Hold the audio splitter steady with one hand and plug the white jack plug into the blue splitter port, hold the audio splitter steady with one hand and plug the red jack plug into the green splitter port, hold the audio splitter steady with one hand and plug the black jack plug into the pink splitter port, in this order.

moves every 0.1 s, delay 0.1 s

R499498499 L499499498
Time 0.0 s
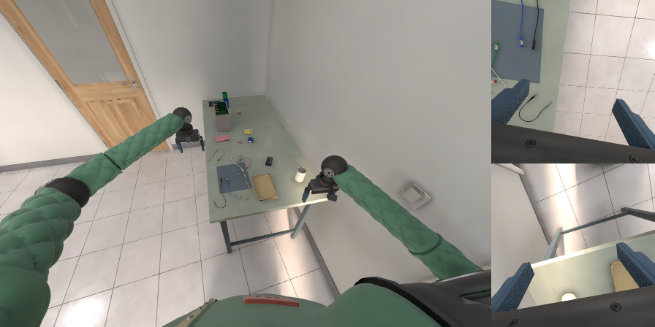C546 R582665353500600500401500486110e662639259 L424655426500600500401500486110e359607317

hold
R498499499
R497500500500501501500 L499498499
R495501502e496503510
R493501504499502502500e496502513
R491502505499502502500e495502514
R490503506499503503500e494502515
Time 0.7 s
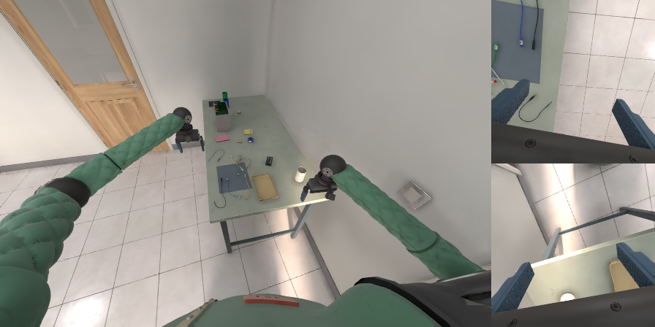C546 R580665355498600499401497488110e661639262 L424655426500600500401500486110e360607317

R488503508499503503500e493503516
R486503509499504504500e492504518
R485503510498504504500e492503520
R484505511498505504500e492503521
R482504513498505505500e491502523
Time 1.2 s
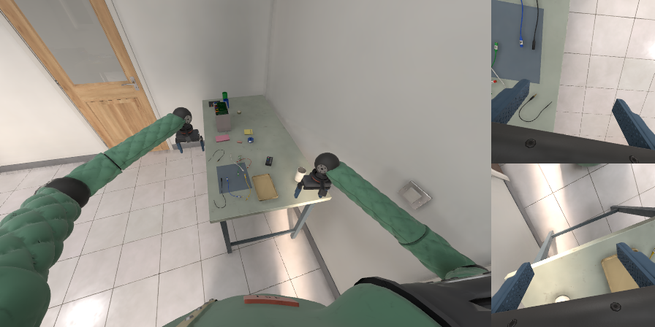C546 R573668360492600496401491495110e659640269 L424655426500600500401500486110e359607317

R480505514497506506500e490502524
R479504514497506506500e490500526
R478504516497507505500e489500527
R478504517496508505500e488500529
R477503517496508506500e488499529
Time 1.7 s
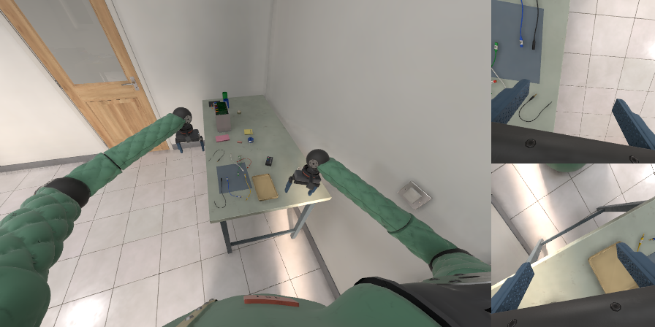C546 R564671367483598492402483505110e656639278 L424655426500600500401500486110e359607316

R476503518495509506500e488498531
R475502519495509505500e487496532
R475502520495509505500e487495533
R475501521495510505500e487494533
R476501521494511504500e486493533
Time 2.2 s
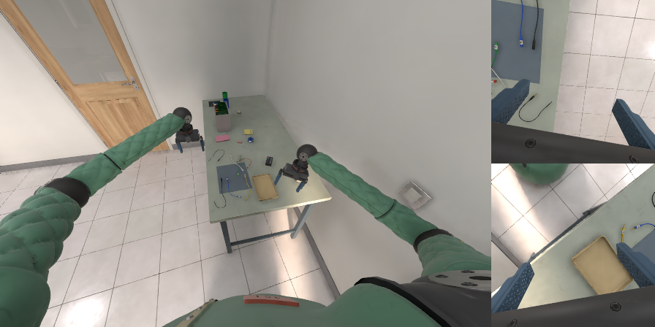C546 R550674378471595486406475525110e651635294 L424655426500600500401500486110e360607316

R477499522494511504500e486491533
R478499523494512504500e486489533
R478498524493512504500e486488534
R479497525493513503500e485487535
R481496526493513502500e485486534
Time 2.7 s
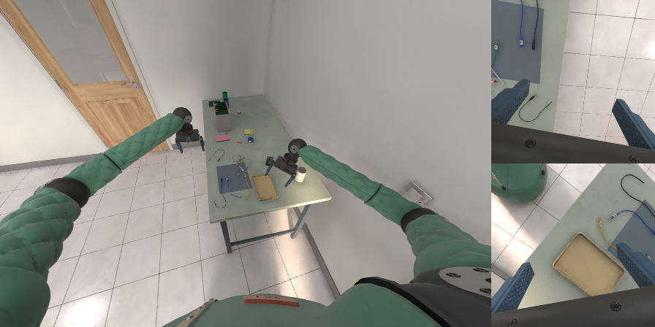C546 R539674391461590482416473547110e646629310 L424655426500600500401500486110e359607316

R483495527494514502500e485484533
R485494528494514502500e485482532
R486493528494514502500e485481532
R488492529494514501500e485480531
R490491530494515501500e484480530
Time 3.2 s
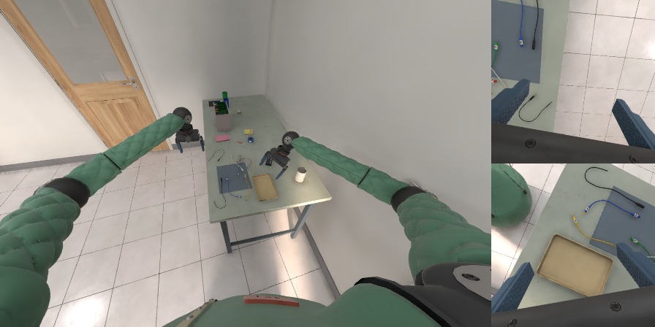C546 R531672405454587481431478569110e642618324 L424655425500600500401500486110e359607315

R492490532494516501500e484479530
R494489532494516500500e484478529
R496488532495515500500e484478527
R498486533495516500500e485476526
R501486532495516500500e485478524
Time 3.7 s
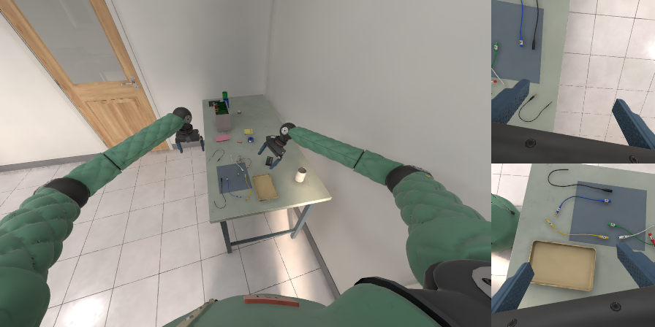C546 R527669421449585485451486586110e639608333 L424655425500600500401500486110e359607315

R502484533496516500500e485477523
R504483533497515500500e485476522
R505483532497515500500e485478521
R507481532497515500500e485479520
R507481530497514500500e485481517
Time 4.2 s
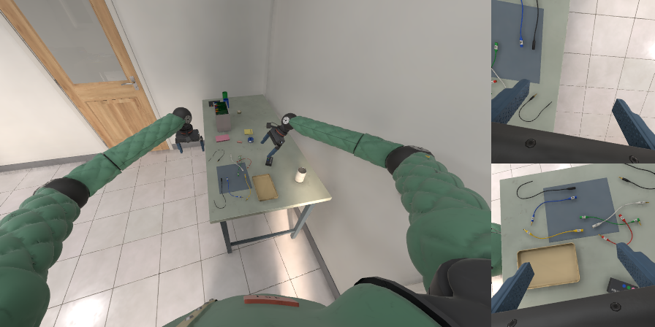C546 R530660440446584494480494598110e636591344 L424655425500600500401500486110e359607315

R509480530498514500500e485480517
R509481529498513501500e484480517
R510481527499512501500e485482515
R510480525499512500500e485484514
R510481523499511500500e484486514
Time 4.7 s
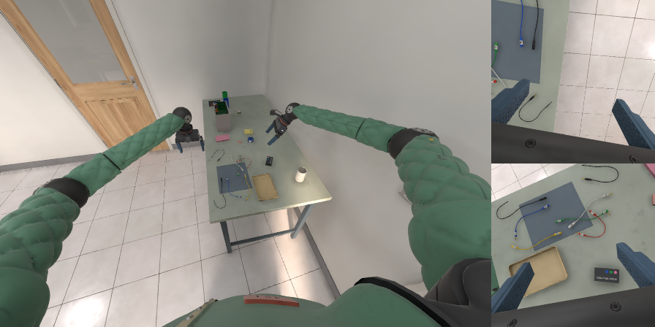C546 R534652455444583502501498600110e634581348 L424655425500600500401500486110e359606315

R509482520500510501500e485489513
R510483519500509501500e485490512
R510484516500508500500e485491512
R508484515500507500500e485494510
R506487511500506500500e486494509
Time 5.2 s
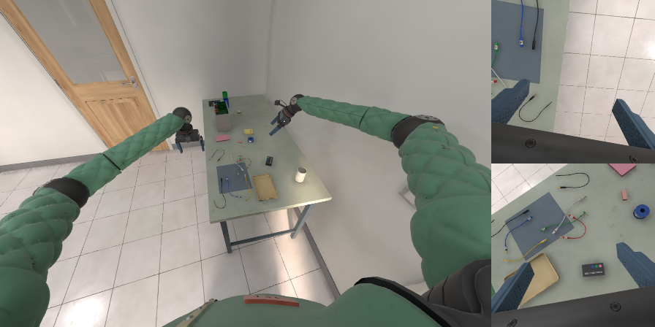C546 R540644466444582511519500598110e633572351 L424655425500600500401500486110e359606315

R505489509500505501500e486497509
R504490507500504500500e486500508
R503493505500503500500e485502509
R501495502
hold
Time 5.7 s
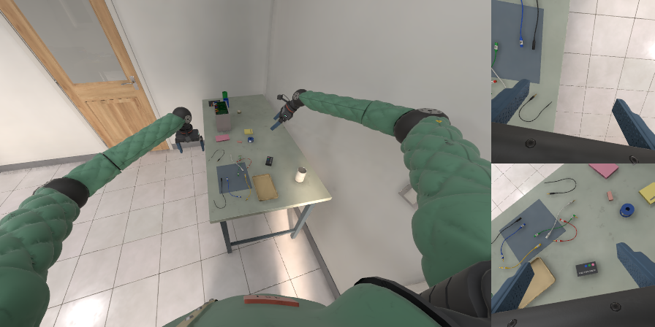C546 R543639472445582515528501596110e632568352 L424655425500600500401500486110e359606315

hold
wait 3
R498496497
R498496496
R498496497
hold
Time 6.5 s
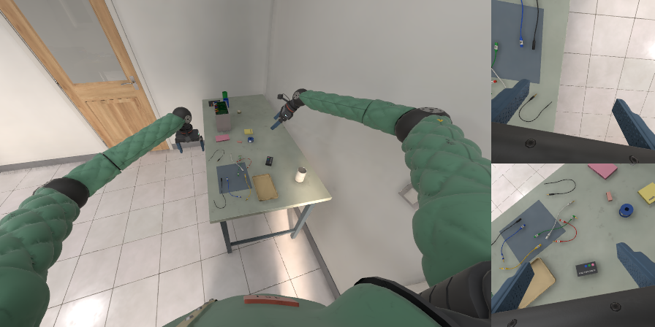C546 R542639471445582515528500596110e633567351 L424655425500600500401500486110e359606315

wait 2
L501498501501503500500
L503497504501508500494
L509496512502518500500
L514494520504529501492
L519492527506538502500
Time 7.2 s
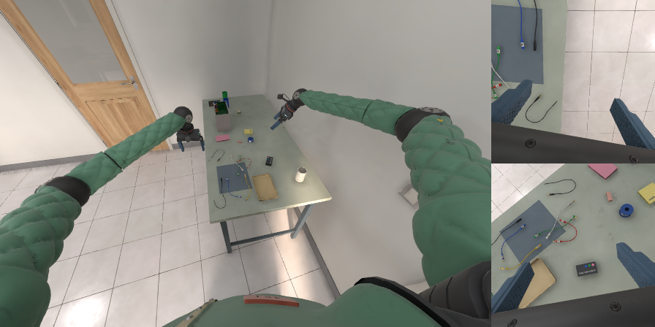C546 R542639471445582515528500596110e633567352 L426655427500600501400500498104e361605317

L520492529506543503493
R500498498 L522491530506544503500e528484527
L521491530506544504493e529483527
R499497498 L521490530506544506500e531483526
L520491529506544507493e533486525
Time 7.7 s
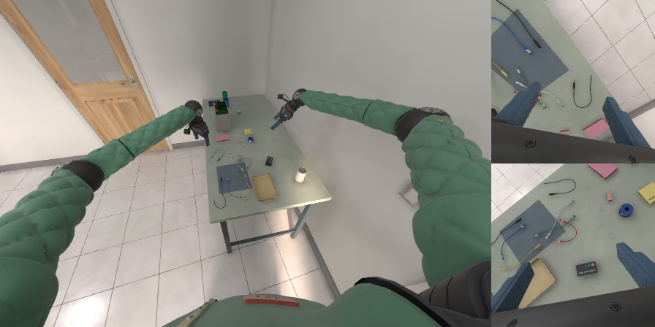C546 R542639471445582515528500596110e633567351 L437651443500599511427492568083e370598327

L521491530506544507500e535486525
L521492531506544508493e537486525
L521491531506545510500e539485524
L521491530506544511493e541487523
L522490530506543511500e543487522
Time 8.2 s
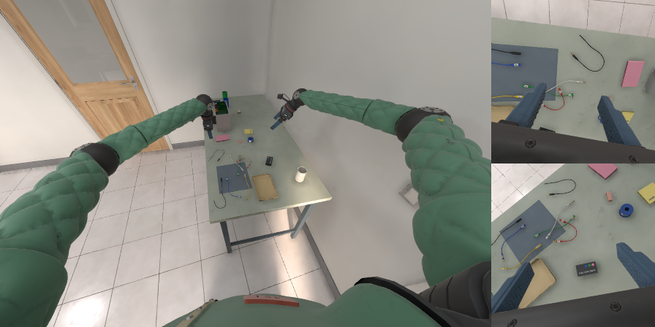C546 R542639471445582515528500596110e632567351 L449648461498597523508477597062e385587339

L522492530506543512493e545488521
L521491531506544513500e549489521
L521491530506543514494e551489520
L521490530506543516500
L521491530506542516494
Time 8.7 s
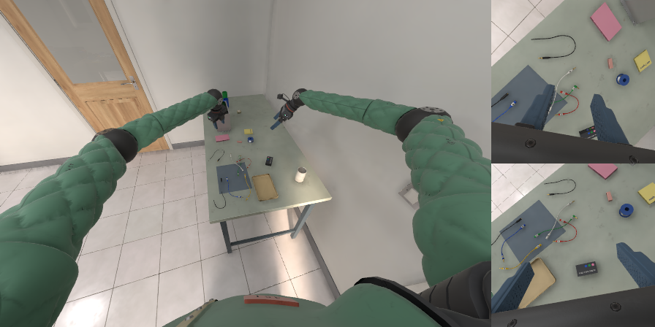C546 R542639471445582515528500596110e632567351 L459644476498595532572479566049e398581346

L520491527506538515500
L517493523505533514500
L510494514504522510500
L505495507502512506500
L500497501501505502500
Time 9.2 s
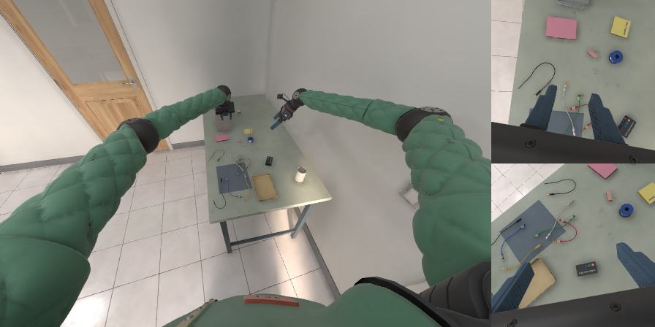C546 R542639471445582515528500596110e632567351 L469642490498591541600498510043e414577351

R498498498
hold
hold
R500498499
R500500499 L500500498
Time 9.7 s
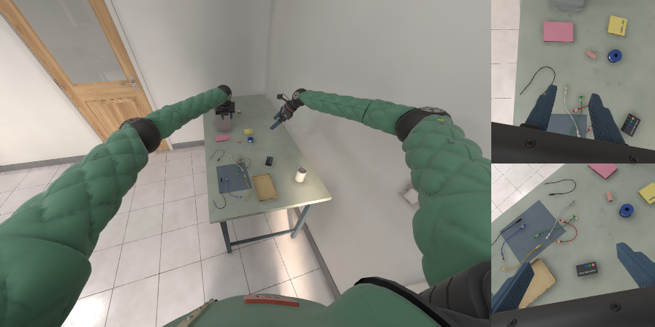C546 R542639471445582515528500596110e632567351 L469641491498591542600500505043e416576352

R499504498e486513508 L499503498e527507504
R499508498e486519508 L499508497e526512504
R499513499e487524507 L499512498e526518504
R499516499e486526508 L499516498e527522503
R499521498e486530507 L499521498e527527503
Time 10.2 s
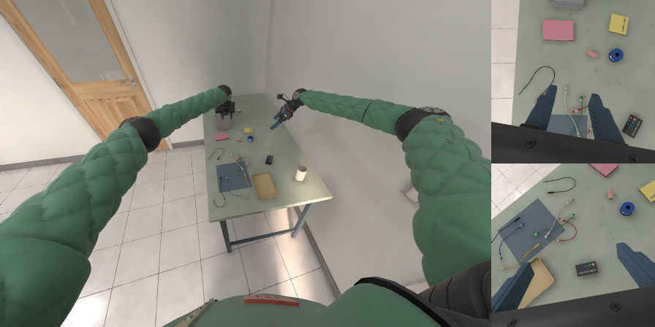C546 R542639471445582516528500596110e632568351 L469641491498591542600500505043e416576352

R499523499e486532507 L499524497e527529503
R499526499e486533507 L500526497e528530503
R499524498e486532507 L499523498e527528503
R499523498e487533507 L499522498e527529503
R499520498e487531507 L499519498e526527503
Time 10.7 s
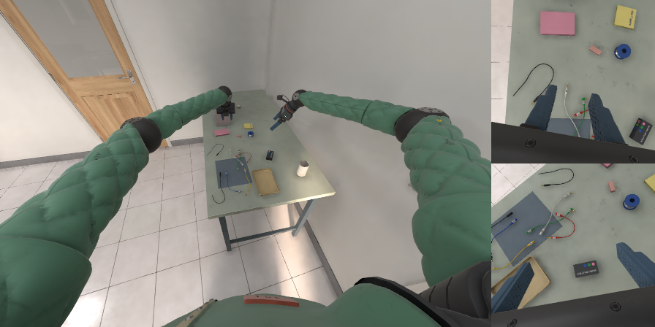C546 R542640471445582516528500596110e632567351 L469643491498591542600500505043e416576352

R499522498e486532507 L499522497e527528503
R499520498e487530507 L499521498e527526503
R499520499e487529507 L499519498e526526503
R499521499e487531507 L500520498e526527503
R499521499e487531507 L499521498e526528503
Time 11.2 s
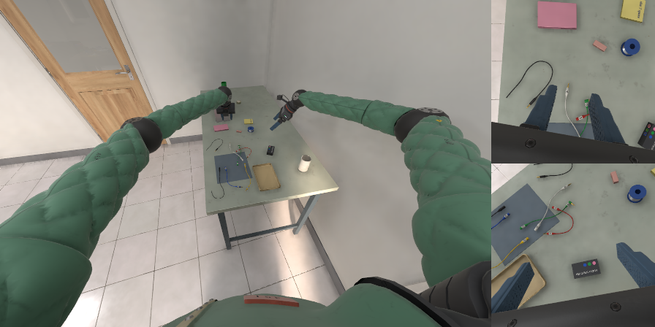C546 R542640471445582516528500596110e632568351 L469643491498591542600500505043e417576352

R499522498e487532507 L499522498e526528503
R499522498e487531507 L499521498e525528503
R499521498e487531507 L499521498e525528503
R499520499e487531507 L499520497e524527503
R499521499e487531507 L499521497e524527503
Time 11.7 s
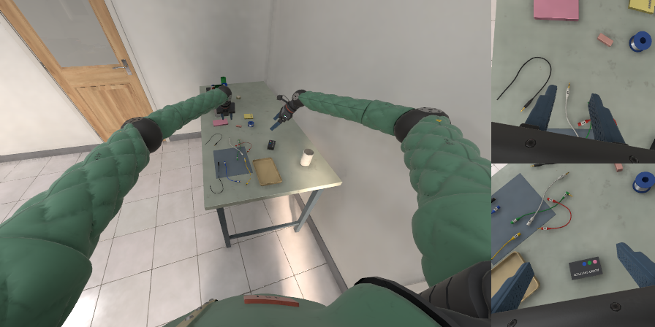C546 R542640471445582515528500596110e631567352 L469643492498591542600500505043e417576352

R499522499e487531507 L499521498e525527503
R499521499e488531506 L500521498e525528503
R500520498e488531506 L500520498e524528502
R499520498e488530506 L499520498e524527502
R499520498e488529506 L499520498e524526502
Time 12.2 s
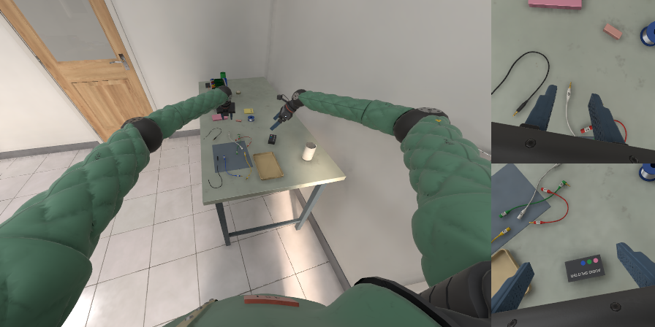C546 R542640471445582515528500596110e631569352 L469643492498591542600500505043e417577352

R499521499e488530507 L499521498e524526503
R500520499e488530506 L499520498e523527503
R499520499e488530506 L499519498e522527502
R499516499e489528506 L499516498e521525503
R499513499e489525506 L499512498e521522503
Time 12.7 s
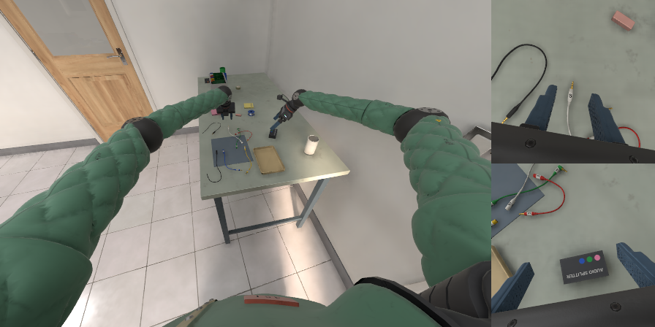C546 R542640471445582515528500596110e631567352 L469642492498591542600500505043e417576353

R499508499e489520506 L499509498e522517501
R499504499 L499504498e523511502
hold
L500499497
hold
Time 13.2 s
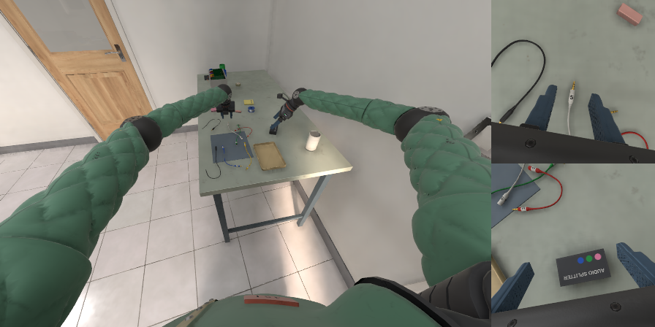C546 R542639472445582515528500596110e631567352 L469641492498591542600500505043e417575353

hold
hold
R501506500500500500494 L500507500500500500488
R503515502501499500490 L500516501500500500479
R503525502 L501524501
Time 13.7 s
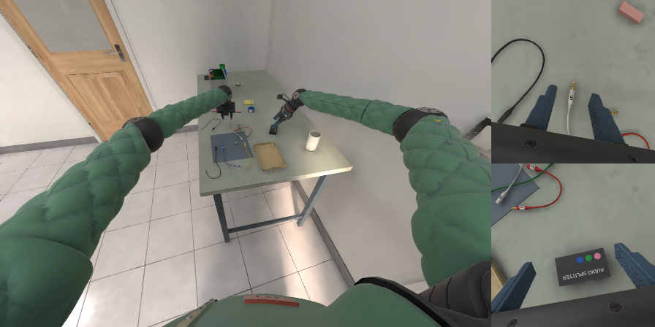C546 R543642472445582515527500596100e631569353 L470645493498591541600500505024e420577353

R502528502 L500524501
R500522500 L500518498
R500512499 L499509497
R500502498 L498500497
hold
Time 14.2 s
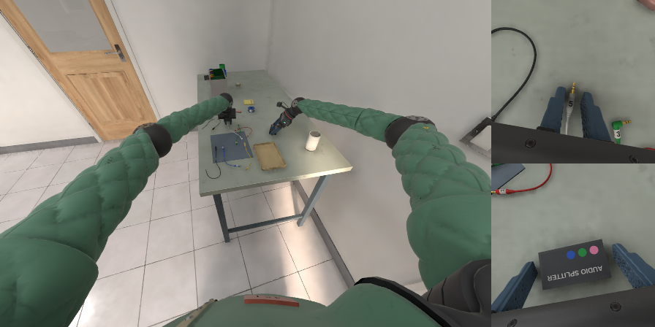C546 R543652473444582515527500596100e628574353 L470653493498591542600500505022e423581352

hold
L498500498500500500478
hold
hold
hold
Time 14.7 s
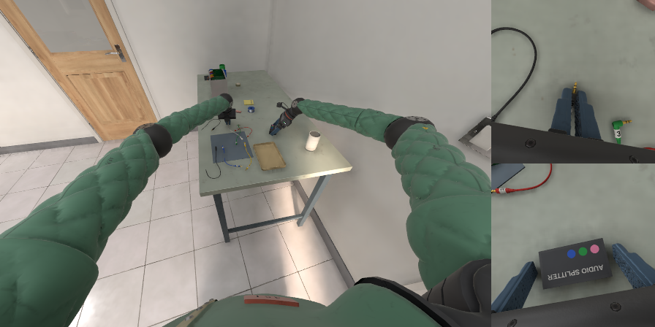C546 R543652473444582516527500596100e628575353 L470653493498591542600500505006e423581353

hold
R499499499500500500460
R499498499500500500460
R499498499500500500460
R499498499500500500460e488503506
R499498499500500499490
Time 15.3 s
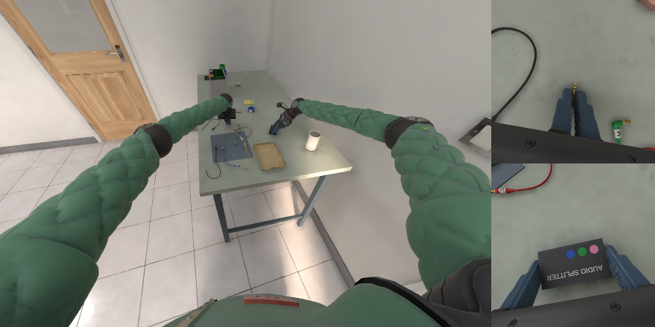C546 R543652473444582515527500596079e628575353 L470653493498591542600500505006e424582353

R500498499500500499490
R500498499500500500490
hold
hold
hold
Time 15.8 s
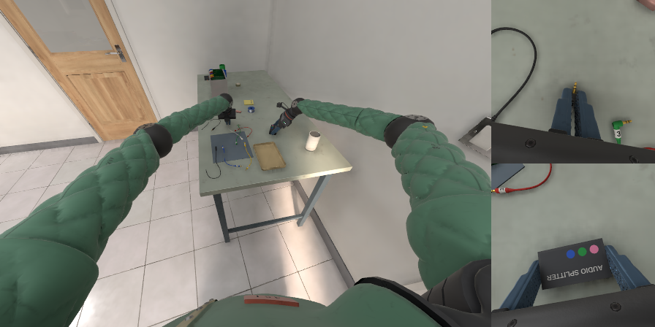C546 R543652473444582515527500596079e628574353 L470653494498591542600500505006e424582353

hold
hold
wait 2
R499498500
hold
hold
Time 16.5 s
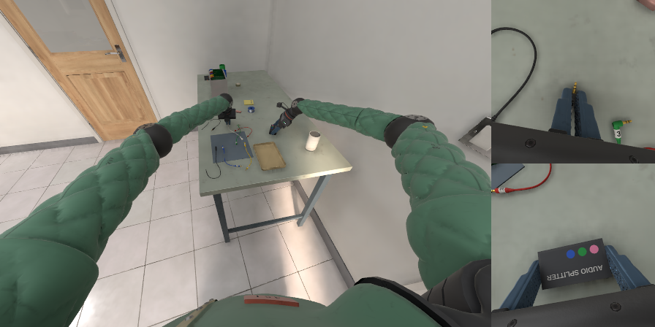C546 R543652474444582515527500596079e628574354 L470653494498591542600500505006e424582353

hold
L498496495
L497494490
L494494481
L493496473
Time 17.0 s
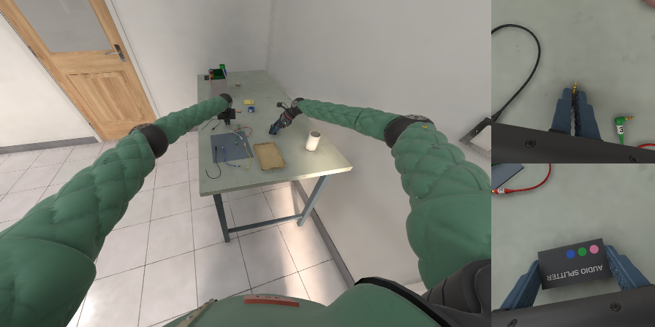C546 R543652473444582515527500596079e628574353 L469652490498591542600500505006e416582351

L492499471e476505494
L494501477500500500516
L497501487
R500498499
L501499497
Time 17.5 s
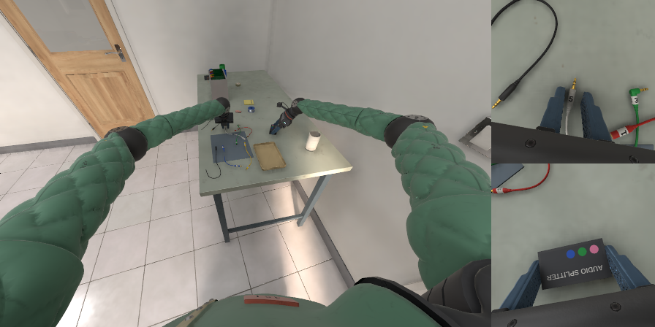C546 R543652474445582515527500596079e628574353 L467653481497590543600501506022e404582349

hold
hold
L499498498500500500503
L499492498499500500500
R499498499 L499486498497500500514
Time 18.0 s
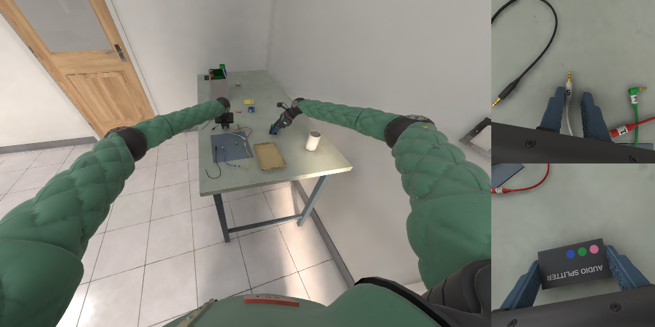C546 R544652473444582515527500596079e628574353 L467653481497591542600501506023e404582348

L499482497488500499500
L500482494479500499505
L501486493479500499500
R500498499 L501490493483500499500
L499494494491500499500
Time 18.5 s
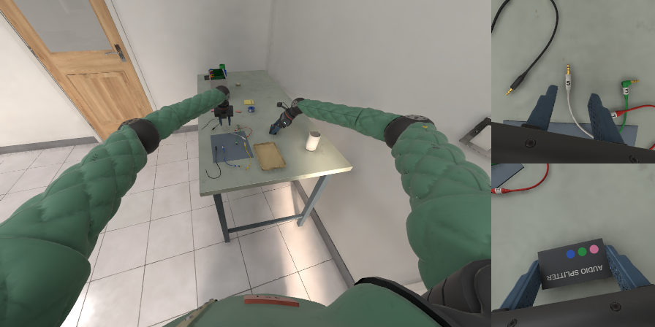C546 R543652473444582515527500596079e628574353 L467645479499599514600500506041e418576353

R499497498
L497498497500500500500
R498498499
hold
R500498499
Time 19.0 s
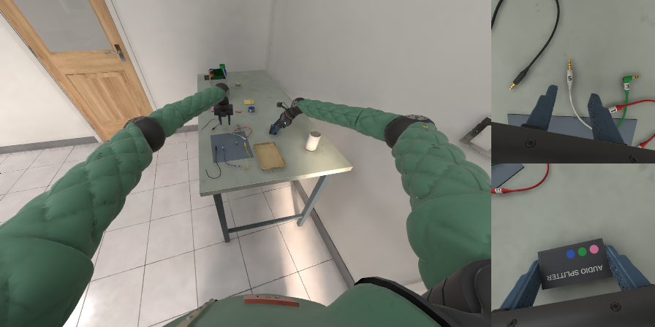C546 R543652473445582515527500596079e628574353 L467645478499599512600500505041e420576353

L497501500500497500486
L494507505500490500500
L493510507500487500480
L495509505500489500500
L496507501500493500500
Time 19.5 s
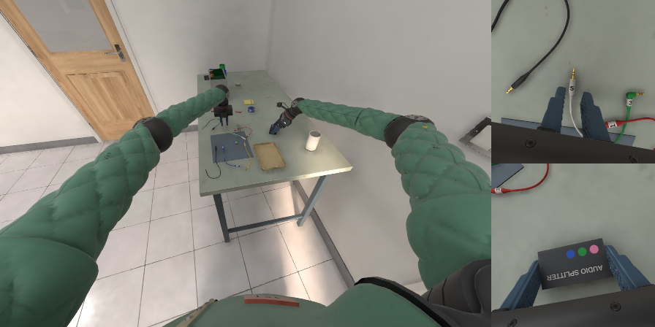C546 R543652473444582515527500596079e628574353 L465649482498599511598500518021e425577354

L498508497
L498509495
L499507494
L499503495
hold
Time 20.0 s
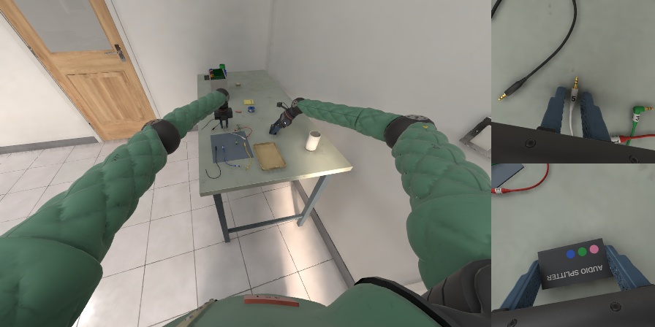C546 R543652473445582515527500596079e628574353 L464654482497599511598500522021e431578354

L499499495500500500479
hold
hold
hold
L497499494
